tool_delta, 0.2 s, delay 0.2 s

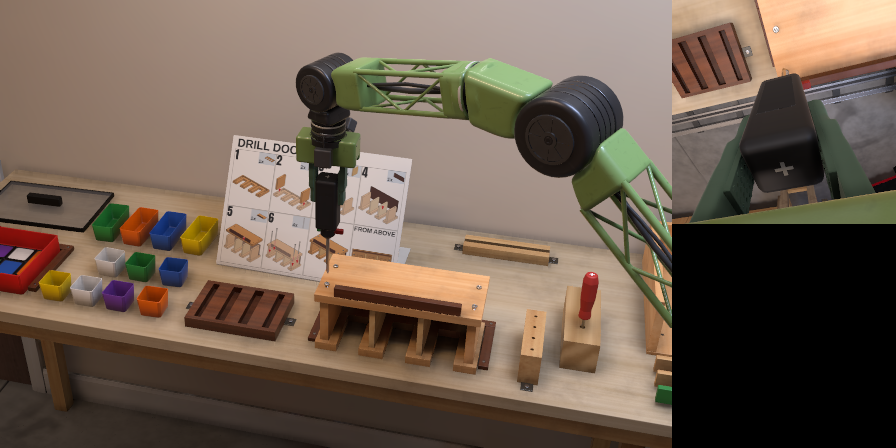R -11 896 1532, 0 100 0, 97 0 -23, 41. Base. Camera 1224, 0 53 85, 100 -1 0

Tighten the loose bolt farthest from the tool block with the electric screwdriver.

R488500505500500502490 B500500500
